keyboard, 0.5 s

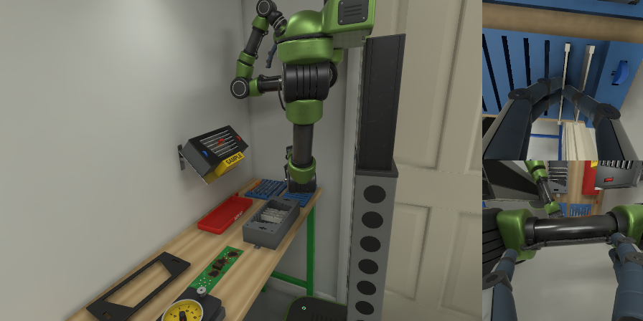R 194 -42 1222, 0 100 0, -92 0 40, 126, tips 0 -75 146, 12 74 147, -12 74 147. L 272 591 1281, 0 100 0, 50 0 86, 0, tips 0 7 145, 12 -6 147, -12 -7 146. Base. Camera 1471, -2 31 95, 100 7 0

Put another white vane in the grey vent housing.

L> a20 r41 s34
